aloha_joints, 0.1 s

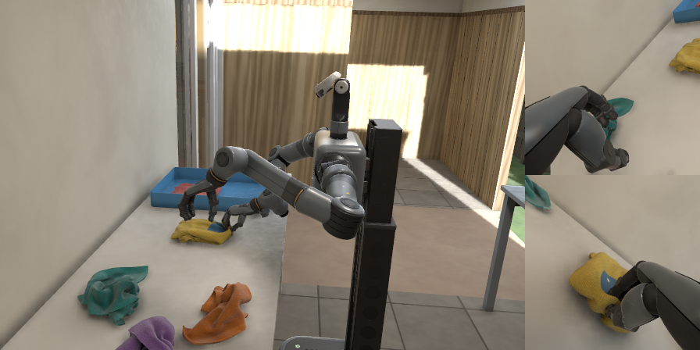R joints 48 51 -96 129 -14 -88 109, 448 -50 831, 34 0 -94, 94 -2 34, 0, tips 17 45 121, 24 58 125, 6 57 125, -13 51 121. L joints -15 83 30 132 83 -71 21, 475 354 1062, 0 0 -100, -97 26 0, 50, tips 17 -14 124, 27 -80 125, 6 -80 125, -16 -80 121. Torso joints 625. Base. Camera 187 1628 1605, 8 -95 -30, -100 -9 3
[-0.261, 1.457, 0.528, 2.297, 1.454, -1.240, 0.365, 0.52, 0.017, -0.014, 0.124, 0.027, -0.080, 0.125, 0.006, -0.080, 0.125, -0.016, -0.080, 0.121, 0.838, 0.895, -1.676, 2.259, -0.242, -1.527, 1.898, 0.00, 0.017, 0.045, 0.121, 0.024, 0.058, 0.125, 0.006, 0.057, 0.125, -0.013, 0.051, 0.121, 0.625, 0.000, 0.000, 0.000]

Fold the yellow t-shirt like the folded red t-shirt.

[-0.261, 1.457, 0.527, 2.296, 1.454, -1.239, 0.365, 0.52, 0.017, -0.014, 0.124, 0.026, -0.080, 0.125, 0.006, -0.080, 0.125, -0.015, -0.081, 0.121, 0.836, 0.888, -1.680, 2.253, -0.252, -1.534, 1.900, 0.00, 0.021, 0.070, 0.108, 0.023, 0.038, 0.116, 0.006, 0.047, 0.120, -0.013, 0.051, 0.121, 0.625, 0.000, 0.000, 0.000]
